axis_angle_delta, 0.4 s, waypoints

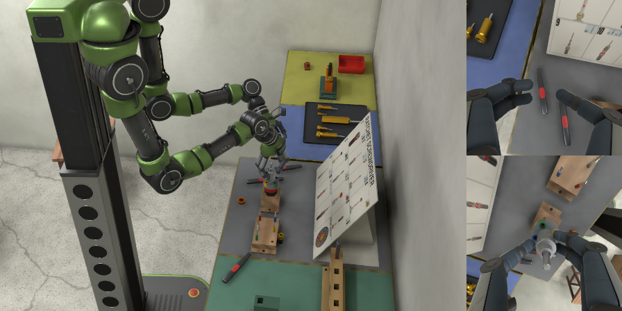R 475 86 1002, 0 0 -100, -90 -44 0, 29, tips 0 -24 145, 12 22 146, -12 22 147. L 522 280 983, 58 0 -82, 0 -100 0, 32, tips 0 25 130, 12 -24 131, -12 -24 131. Base. Camera 424 -1361 2223, -4 78 -62, 100 4 -2

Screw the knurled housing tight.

right position: 0.0 -0.2 0.0; rotation: 0.00 0.01 -1.00 30.9; gripper: 0.8; thumb: 0.0 0.5 0.0; index: 0.0 -0.4 0.0; middle: 0.0 -0.6 0.0
left position: 0.0 0.0 0.0; gripper: 3.2; thumb: 0.0 -0.1 0.0; index: 0.0 0.0 0.0; middle: 0.0 0.0 0.0
base: 0.0 0.0 0.0
